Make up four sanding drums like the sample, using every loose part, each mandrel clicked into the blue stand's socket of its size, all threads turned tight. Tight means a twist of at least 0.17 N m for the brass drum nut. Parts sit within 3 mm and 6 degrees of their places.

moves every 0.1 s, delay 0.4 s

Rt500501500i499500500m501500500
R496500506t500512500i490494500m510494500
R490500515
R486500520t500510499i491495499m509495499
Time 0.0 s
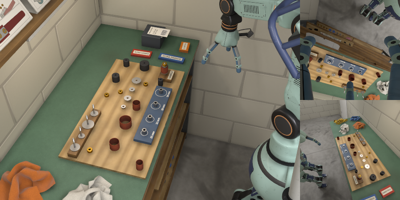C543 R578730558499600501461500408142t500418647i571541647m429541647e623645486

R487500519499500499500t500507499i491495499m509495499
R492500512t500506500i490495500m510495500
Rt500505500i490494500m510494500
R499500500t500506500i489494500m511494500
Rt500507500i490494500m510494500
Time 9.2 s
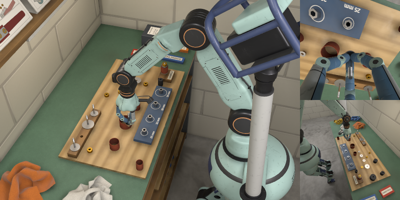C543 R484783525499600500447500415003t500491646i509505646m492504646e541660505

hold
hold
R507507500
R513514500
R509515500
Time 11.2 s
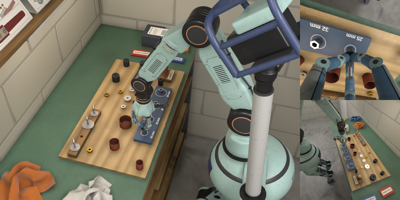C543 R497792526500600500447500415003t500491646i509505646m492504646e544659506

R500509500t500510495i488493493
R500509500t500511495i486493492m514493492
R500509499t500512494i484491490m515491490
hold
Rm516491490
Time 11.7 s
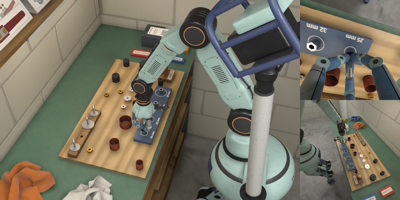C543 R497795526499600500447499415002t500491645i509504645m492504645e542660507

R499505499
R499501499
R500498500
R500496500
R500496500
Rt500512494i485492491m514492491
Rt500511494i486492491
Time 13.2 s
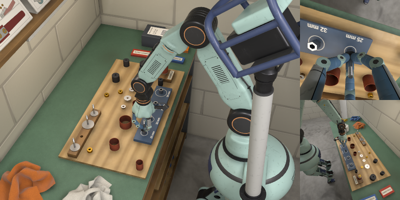C543 R497794526500600499447499415004t500490647i510505647m491505646e542660507

Rt500492500
R500500500
Ri501500500
hold
hold
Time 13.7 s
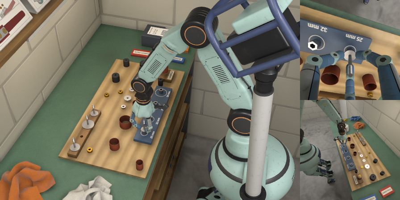C543 R497794526500600499447499415029t500477646i519511646m481511646e543660507

R500498500
R500489500
R500477500
R501469501
R502467506500501500500
R505478524500504499500
R509491543500506499500
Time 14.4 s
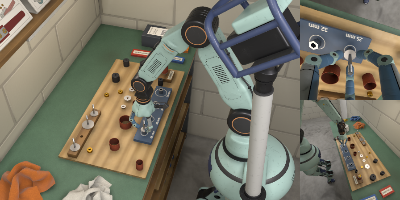C543 R497792526500600499447499415032t500476647i521512646m479512646e544659506

R512501552500508500500
R512505553500509500500
R513507552501510500500
R513509552501511500500
R512509551501511499500
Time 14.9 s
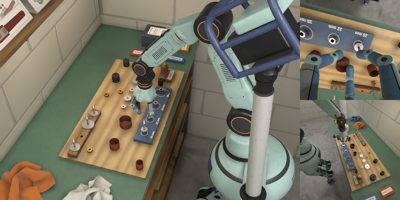C543 R499779536500600499443499418032t500476647i521512646m479512646e553655506

R512509553501511499500
R511509552501511500500
R512509552501511500500
R512508551501510500500
R512509551501510500500
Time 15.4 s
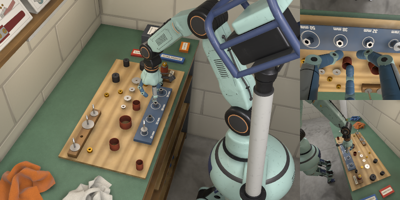C543 R506783564500600499428499430032t500476647i521512646m479512646e550660520

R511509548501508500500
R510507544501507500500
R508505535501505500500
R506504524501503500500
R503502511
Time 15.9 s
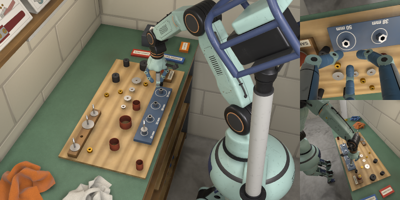C543 R513787593500600499416499446032t500476647i521512646m479512646e549670537

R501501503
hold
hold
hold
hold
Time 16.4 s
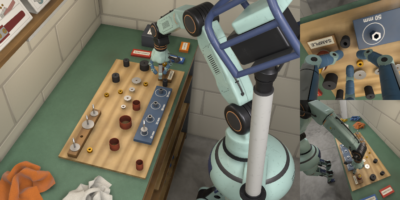C543 R517790609500600499412499453032t500476647i521512646m479512646e550677547

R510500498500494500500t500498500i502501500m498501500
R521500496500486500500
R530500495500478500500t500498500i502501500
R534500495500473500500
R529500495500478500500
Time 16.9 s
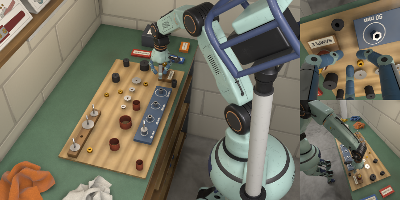C543 R517790609500600500412500453032t500476647i521512646m479512646e550677547

R519499497500487500500
R509500499500494500500
R503500500499498499500
R500500500
R499500500500500500500
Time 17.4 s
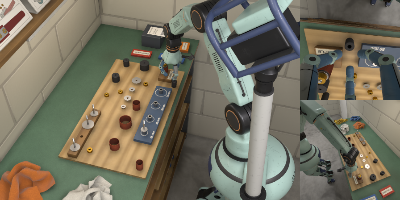C543 R531790607499600500435500424036t500474647i523513646m478513646e556672545

hold
R500502500
R501510500
R501518500
R501520500
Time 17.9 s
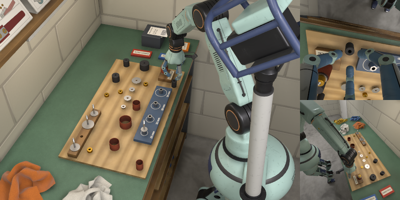C543 R534790607500600500440500420036t500474647i523513646m477513646e557671545

R500518501
R500514500
R500510500
R500505500
R500502500
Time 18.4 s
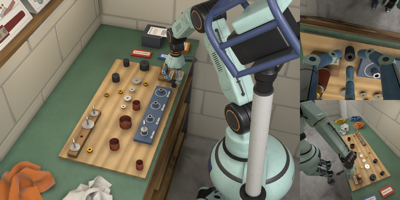C543 R534797607500600500440500420036t500474647i523513646m477513646e556674547

R500500500
hold
Rt500505500i496498500m504498500
hold
Rt500505500i496498500
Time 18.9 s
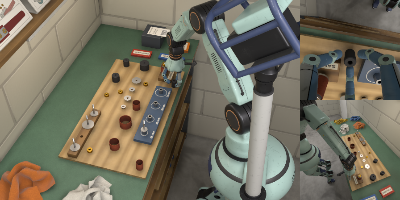C543 R534801607500600500440500420036t500474647i523513646m477513646e555676550

Rt500505500i496498500m504498500
Ri496498500m504498500
Rt500503498i496497498m504497498
Rt500508496i489494495m511494495
Rt500513494i483491491m516490491
R500498499t500514494i483491491m517490491
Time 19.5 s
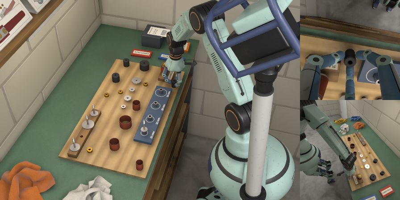C543 R534801607500600500440500420026t500480647i518511646m482511646e555676549

R498490496
R495481491i484490491
R489476478
R483475466
R479478459t500512494i485491491
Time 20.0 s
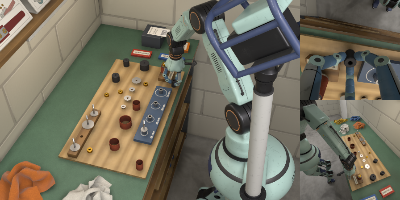C543 R534800607500600500440500420019t500483646i515509646m484509646e555676549

R478483457
R477485456i485492492m515491492
R477486456
R478487456
R478487456
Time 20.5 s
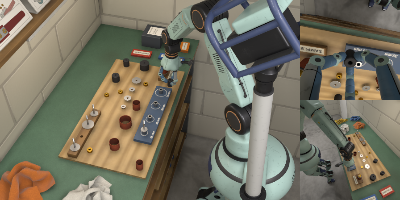C543 R527789593500600500440500420019t500483646i515509645m484509646e555666537

R478487457
R477487456500500500500
R477488456
R477488456
R477487456
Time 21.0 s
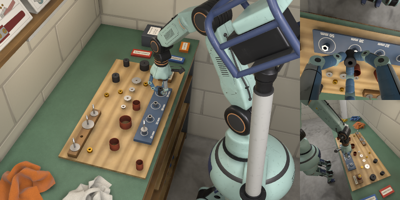C543 R515781569500600500440500420019t500483646i515509645m484509646e554658520

R478487456
R479488459
R481490464
R485492472
R489494481
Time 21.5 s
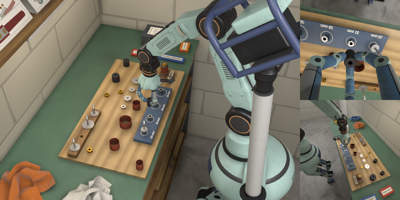C543 R502774545500600501440501420019t500483646i515509645m484509646e556654507

R495497491
R498499497
hold
hold
R507506500
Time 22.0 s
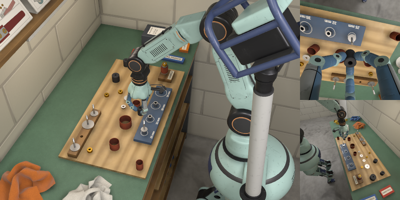C543 R493769527500600501440500420019t500483646i515509645m484509646e556652501

R513511499
R512513498i486491492m515490491
R505513499
R501513500
R500512500
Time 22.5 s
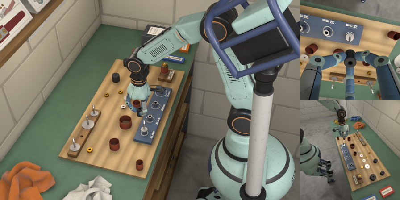C543 R494770526500600500440500420019t500483646i515509645m484509646e556652501

R500515500
R501519500
R500523500
R500523500
R500520500
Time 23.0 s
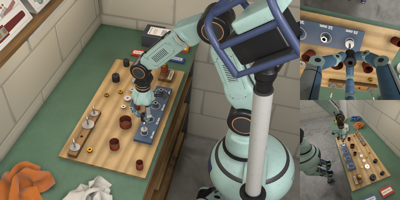C543 R497777526500600500440500420019t500483646i515509645m484509646e554653502

R500516499t500513494i484492492m516490491
R500509499
hold
hold
hold
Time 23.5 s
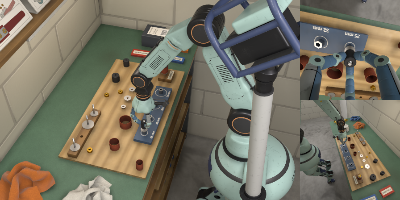C543 R497788526500600500440500420019t500483646i516508645m484509645e547657505

Rt500506497i492496496m508495496
Rt500501500i499500500m501500500
Rt500498500i502501500m498501500
Rt500496500i504502500m497502500
Rt500492500i508505500m493505500
Rt500492500
hold
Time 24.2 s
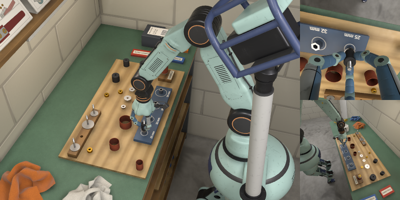C543 R497790526500600500440500420022t500481646i516509646m483509646e545658506

hold
hold
hold
R500494500
R500483500
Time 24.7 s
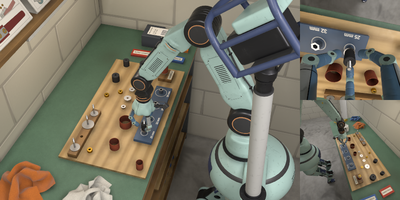C543 R497790526500600500440500420040t500472646i524514646m476514646e545658506

R499475494
R498473483
R497482469
R496499456
R494512450
R494517449
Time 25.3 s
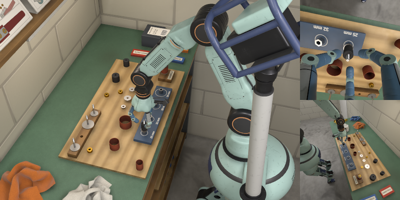C543 R496782524499600500440500420040t500471646i524514646m476514646e550655504

R495518451
R495518454
R496515461
R497511471
R498507482
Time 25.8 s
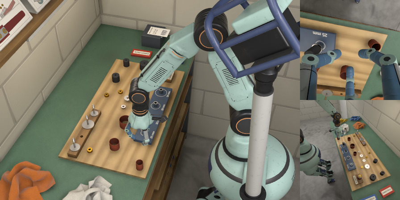C543 R494785499500600501440500420040t500471646i524514646m476514646e550654496

hold
hold
hold
R500509500
R500518499
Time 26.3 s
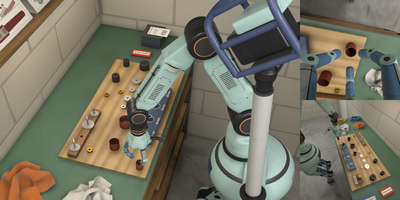C543 R492791483500600500440500420040t500471646i524514646m476514646e543658489

R500520499
R500517499
R500513500
R500509500
R500505500
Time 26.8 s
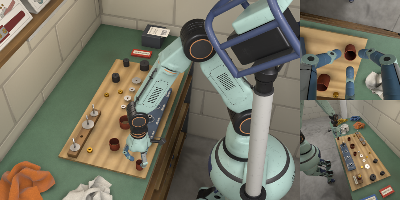C543 R492796483500600500440500420040t500471646i524514646m476514646e540659489

hold
hold
hold
Rt500504500i497498500m503498500
hold
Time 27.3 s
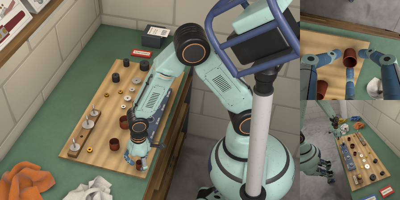C543 R492801483500600500440500420040t500471646i524514646m476514646e535663489

Rt500504500i497498500m503498500
Rt500504500i497498500m503498500
Rt500504500i497498500m503498500
Rt500504500i497498500m504498500
Rt500502499i497499499m503499499
Rt500506497i491495496m509495496
Rt500511495i485492492m515491492
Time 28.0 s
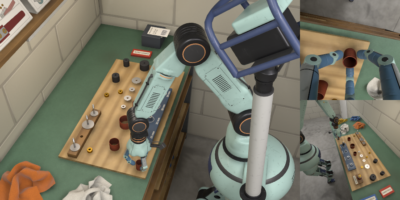C543 R492801483500600500440500420032t500477646i521512646m479512646e535663489

Rt500512495i484491492m516491492
R500495503
R500485508
R500477517
R500472530
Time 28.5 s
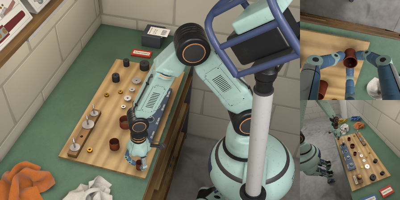C543 R492801483500600500440500420024t500480645i518510645m482510646e535663489

R500471539
R501471543
R501474543
R500474544
R500477543501499499500
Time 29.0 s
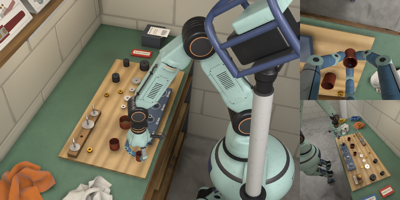C543 R492792490499600500440499420023t500481645i517510645m483510645e542658492

R500479542
R500485534
R500492525
R500498515
R500500506
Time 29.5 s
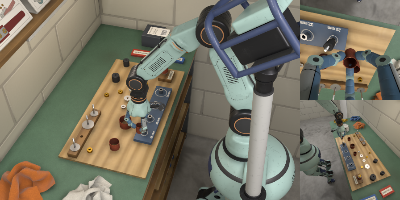C543 R492777514500600499440499420023t500481645i517510645m483510645e553653499

hold
hold
R507507499
R513513499
R510515499
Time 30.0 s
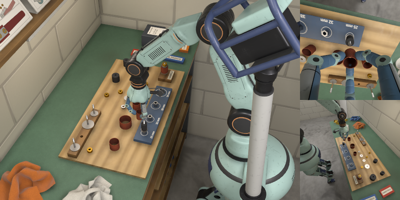C543 R493773526500600500440500420023t500481645i517510645m483510645e554653502

R505514499
R502513500
R501512500
R500516500
R500521500
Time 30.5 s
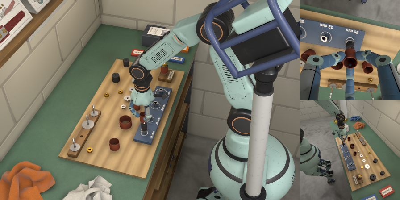C543 R496777526500600500440500420023t500481645i517510645m483510645e553654502

R500520500
R500517500
R500509500
hold
hold
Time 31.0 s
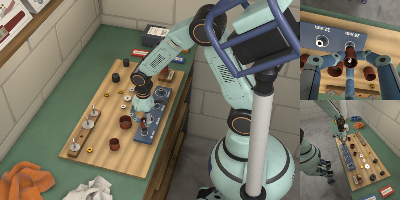C543 R497786526500600500440500420023t500481645i517510645m483510645e548656505

Rt500509496i489493494m511493494
Rt500503499i496498499m504498499
Rt500499500i501501500m499501500
Rt500497500i502502500m497502500
Rt500495500i504502500m496502500
Rt500493500i505503500m495503500
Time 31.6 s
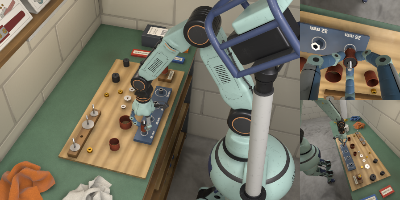C543 R497791526500600500440500420023t500481645i518510645m483510645e545658506

Rt500495501i504503501
Rm497502501
hold
hold
R500498500
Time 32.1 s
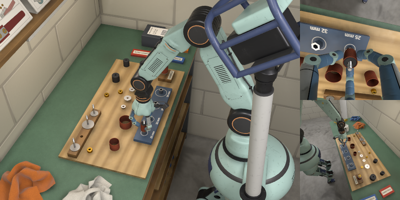C543 R497791526500600500440500420034t500475646i522512646m478512646e545658506

R500489500i501500500
R499478501500501500500
R496470507500502500500
R491469516500503500500
R483484529500505500500
R477502539500507500500
